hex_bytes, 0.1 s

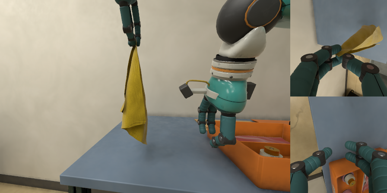R 160 113 253, 6 92 38, 12 -38 91, 23, tips 0 -21 145, 12 19 146, -12 19 146. L -36 -147 346, 12 81 58, -15 59 -79, 0, tips 0 3 145, 12 -3 148, -12 -1 146. Base. Head 8 5. Camera 244, 0 8 100, 100 0 0

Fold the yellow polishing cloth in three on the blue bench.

800800800800800800D1E800800800800800800800800800800800800800800800FFF800800800800800800800800800800800800800800
